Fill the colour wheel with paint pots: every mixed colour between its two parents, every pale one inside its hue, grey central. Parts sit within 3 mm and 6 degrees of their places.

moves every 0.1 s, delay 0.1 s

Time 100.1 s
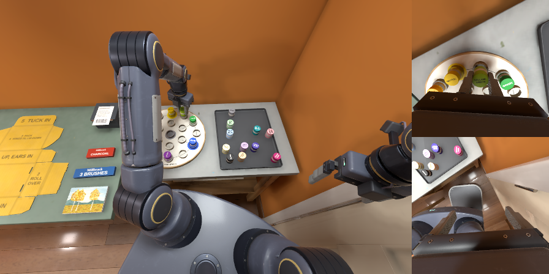C559 R580608276500600500593500462110e579539199 L471669390499600500589501455031e463556334 E522558

L501506500
L500510499
L500512499500500499513
L500508499
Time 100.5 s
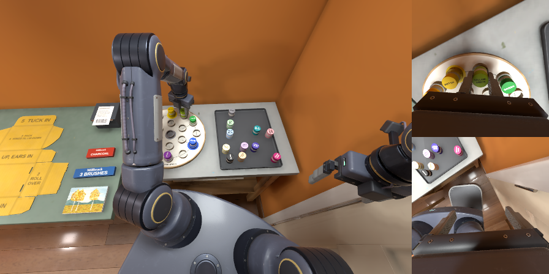C559 R580608276500600500593500462110e579539199 L471674390500600500589500455031e463559336 E522558

L500502499500500500500
L500500499
hold
hold
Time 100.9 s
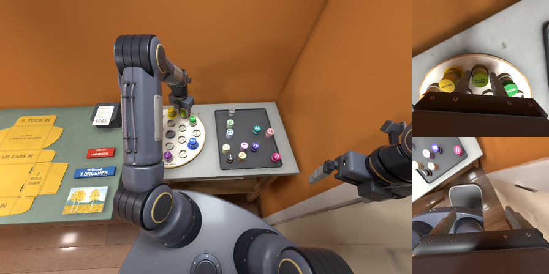C559 R580608276500600500593500462110e579539199 L471675390500600500589500455044e464559336 E522558

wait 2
L500484499
L503470499
L520472494500501500500
L538483489500502500500
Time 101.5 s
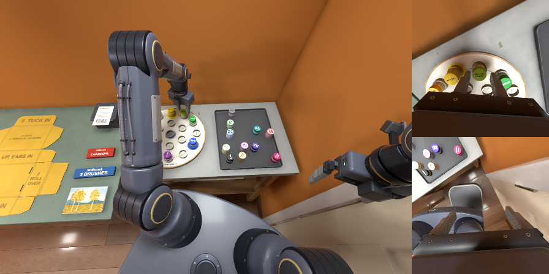C558 R580608276500600500593500462110e579539199 L475666389500600500589500454044e464554332 E522558

L549491487500503500500
L551497486500503500500e529498494
L551500486500503500500
L551500485500503500500
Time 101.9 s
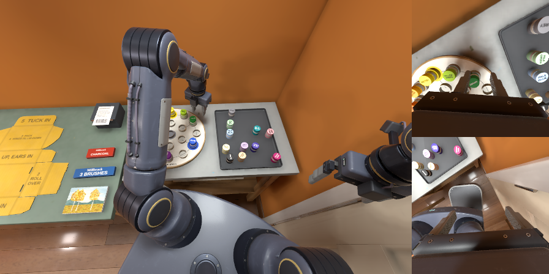C559 R580608276500600500593500462110e578539199 L497664384500600500587500450044e476553329 E522558

L552499485500504500500
L552499486500504500500
L551499487500504500500
L551499486500504499500
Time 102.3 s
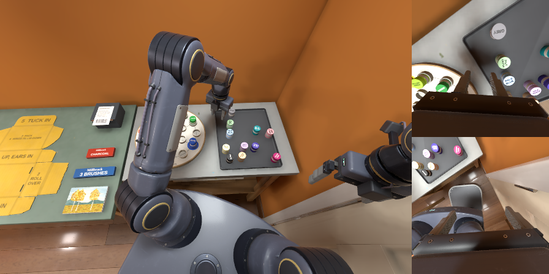C558 R580608276500600500593500462110e578539199 L520664378499600500584501445044e488555326 E522558

L551500486500504499500
L550500486500504500500
L551500486500503500500
L551501486500503499500
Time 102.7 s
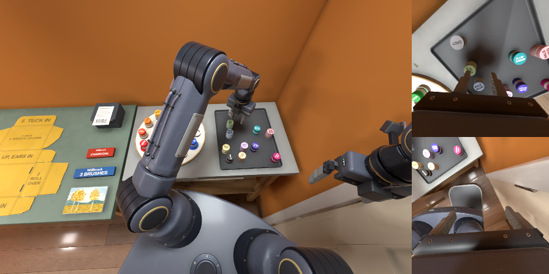C558 R580608276500600500593500462110e578539199 L542664372499600500581500441044e500560323 E522558

L546504488500503499500
L540506489500502500500
L528508492500501500500
L517509495
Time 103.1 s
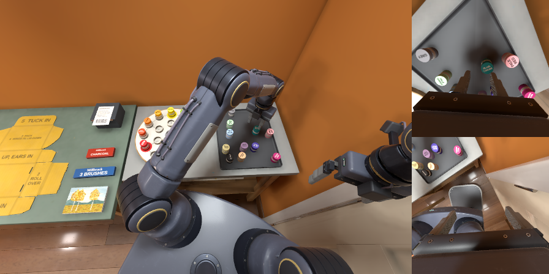C558 R580608276500600500593500462110e578539199 L560667367499600500579501438044e510567322 E522558

L507506498
L501501499
hold
hold
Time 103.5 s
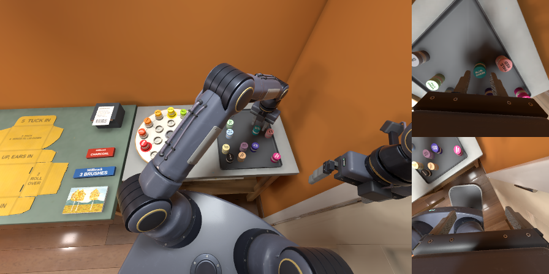C558 R580608276500600500593500462110e578539199 L562668367500600500579500438044e512569322 E522558

hold
hold
hold
L498499500
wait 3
L499506499
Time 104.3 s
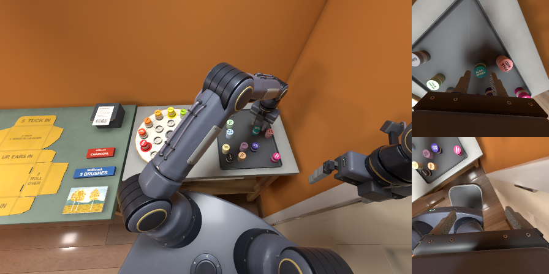C558 R580608276500600500593500462110e578539199 L561668367500600500579500438044e512569322 E522558

L499513499
L499519500
L499520500500500500479
L498516500
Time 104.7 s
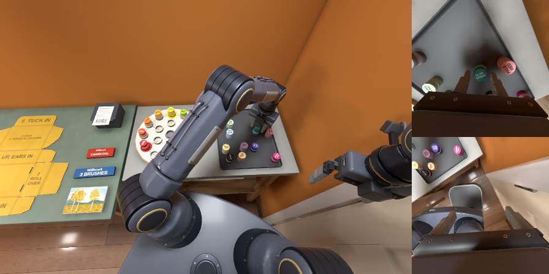C558 R580608276500600500593500462110e578539199 L561674367499600500579500438044e513573323 E522558

L499507500
L499502499
hold
L499500499500500499490
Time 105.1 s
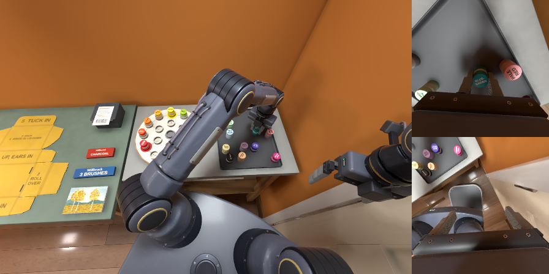C558 R580608276500600500593500462110e578539199 L561678367500600500579500438031e514574324 E522558

L499500499500500499490
hold
hold
L499487499
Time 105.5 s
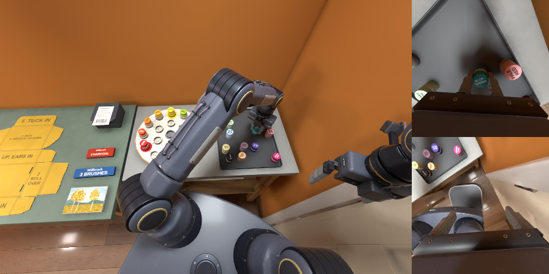C558 R580608276500600500593500462110e578539199 L561678367500600500579500438031e513574324 E522558

L498473499
L491461499
L480460498
L464470498500498501500
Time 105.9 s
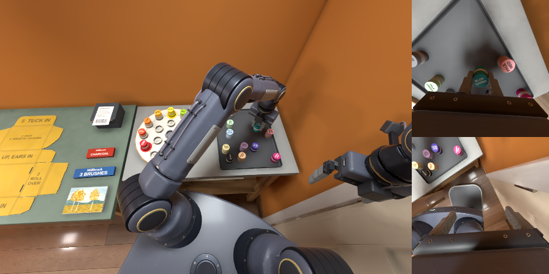C558 R580608276500600500593500462110e578539199 L559666367501600500579500438031e508564321 E522558

L451483498e472471493
L444493497500498500500e470474495
L444498497500497500500
L443499497500497500500
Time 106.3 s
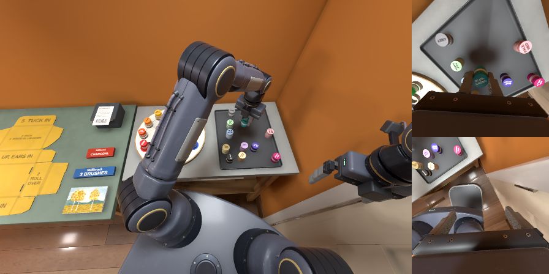C558 R580608276500600500593500462110e578539199 L538659366500600500581500441031e494552319 E522558

L444499497500497500500
L443499497500497501500
L443500496500497501500
L444501496500497500500
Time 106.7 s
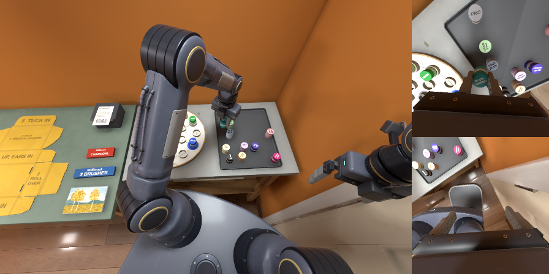C558 R580608276500600500593500462110e578539199 L514659365500600500583500445031e480545318 E522558

L446504497
L452511497500498500500
L462518498
L478520499
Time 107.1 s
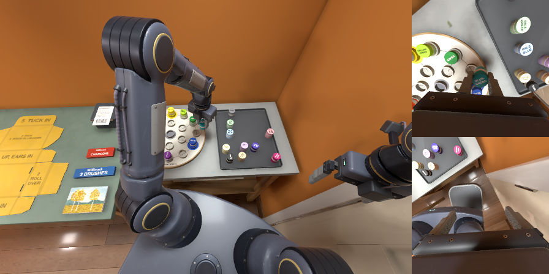C558 R580608277500600500593500462110e579539199 L492663364501600500585500447031e470544319 E522558

L491518499
L498511499
hold
hold
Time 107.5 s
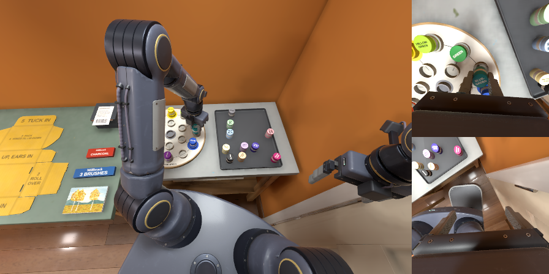C559 R580608276500600500593500462110e579539199 L488670363500600500585500447031e470546322 E522558

hold
L500499499
hold
L500499499
L501499499
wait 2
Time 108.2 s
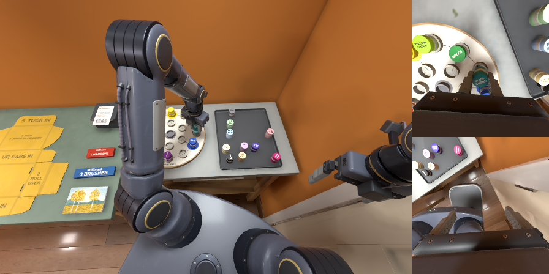C558 R580608276500600500593500462110e579539199 L488669363500600500585500447031e471546322 E522558

hold
L500502499
L500505500
L500510500
L500512499500500500513
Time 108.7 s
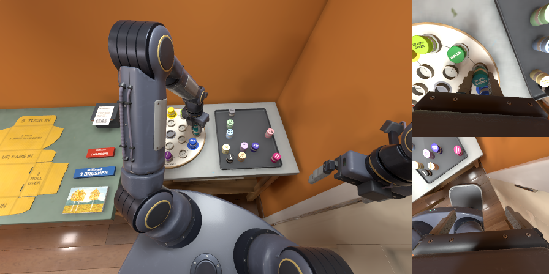C558 R580608276500600500593500462110e579539199 L488672363500600500585500447031e472548324 E522558

L500508499
hold
L500500499
hold
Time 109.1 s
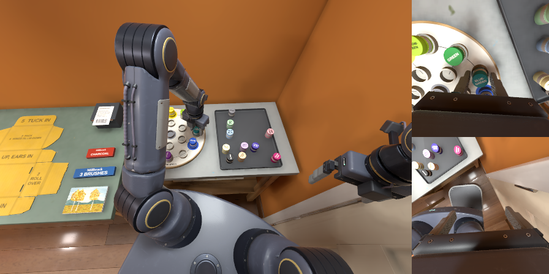C558 R580608276500600500593500462110e579539199 L489674363500600500585500447044e472549325 E522558

hold
hold
L499484500
L503471498
L520473493500502500500
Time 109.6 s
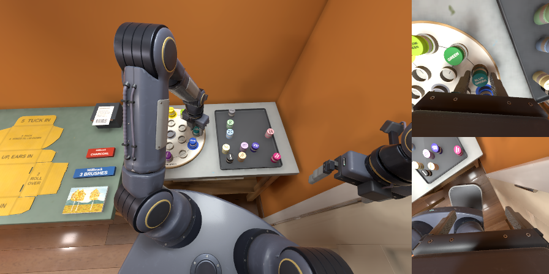C559 R580608276500600500593500462110e579539199 L489670363500600500585500448044e470546321 E522558

L538483487500504500500
L548492485500505500500
L551497484500506500500
L552499483500507500500
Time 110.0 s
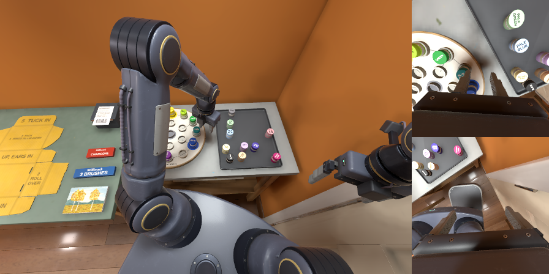C558 R580608277500600500593500462110e579539199 L505664358500600500582500442044e479544317 E522558

L552499483500508500500
L551500483500508500500
L550500484500508500500
L550500484500507500500e530510493
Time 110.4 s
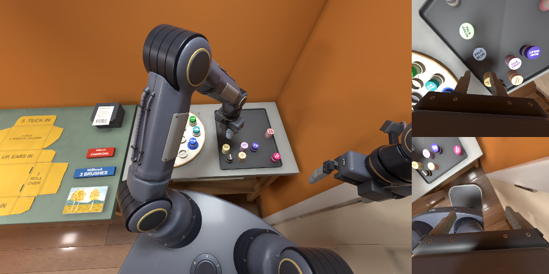C558 R580608276500600500593500462110e578539199 L528664351499600500574501433044e492547314 E522558

L550501484500507499500e531512492
L545504486500506499500
L539506488500505499500
L528508491
